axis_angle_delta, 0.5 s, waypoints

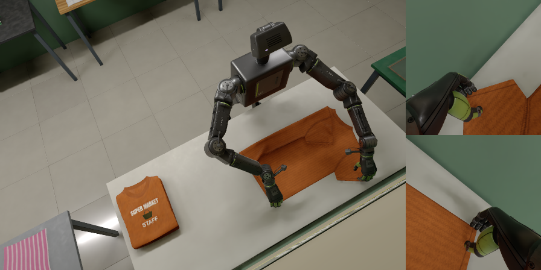R 580 -228 35, -1 0 -100, 100 0 -1, 36, tips 15 22 124, 21 72 126, 4 73 126, -12 72 121, -28 75 109. L 684 246 35, 0 -1 -100, -97 25 0, 37, tips 15 -21 125, 21 -72 125, 4 -73 125, -13 -73 121, -28 -75 109. Base. Camera 758 -580 1479, -45 11 -89, 45 89 -12

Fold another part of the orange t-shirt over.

right position: -0.2 0.0 -1.9; rotation: 0.06 0.02 1.00 0.9; gripper: 3.6; thumb: 0.0 -0.1 0.0; index: 0.0 0.0 0.0; middle: 0.0 0.0 0.0; ring: 0.0 0.0 0.0; little: 0.0 0.0 0.0
left position: 0.1 0.0 -1.8; gripper: 3.6; thumb: 0.0 0.0 0.0; index: 0.0 0.0 0.0; middle: 0.0 0.0 0.0; ring: 0.0 0.0 0.0; little: 0.0 0.0 0.0
base: 0.0 0.0 0.0
